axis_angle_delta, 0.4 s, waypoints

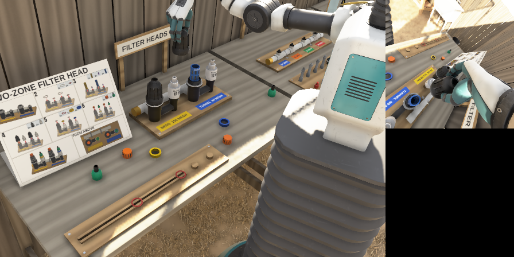R 613 -249 321, 0 0 -100, 4 100 0, 47, tips 15 16 124, 24 78 125, 6 78 125, -10 43 56, -22 42 50. Base. Camera 28 920 987, 30 -70 -65, -89 -45 6

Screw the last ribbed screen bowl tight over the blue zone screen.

position: -4.3 -5.4 -6.7; rotation: -0.11 -0.12 0.99 2.7; gripper: 3.2; thumb: 0.3 3.0 -0.8; index: -0.2 -1.6 -0.3; middle: -0.1 -1.6 -0.4; ring: 0.0 0.0 0.0; little: 0.1 -0.1 0.1
base: 0.0 0.0 0.0
